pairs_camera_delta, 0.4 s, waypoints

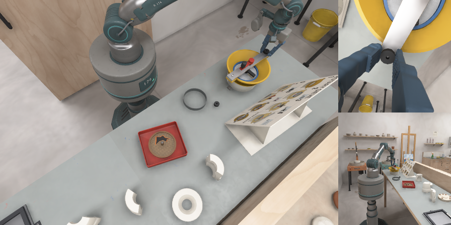R 480 -317 1033, -1 45 89, -74 -60 30, 26. Base. Camera 928, 0 -45 -90

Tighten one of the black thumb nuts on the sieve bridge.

position x=+12 y=-5 z=+2 rotation rx=+0.2 ry=+25.1 rz=+49.7 grip=-26 | base forward=+0 left=+1 turn_left=+0.0
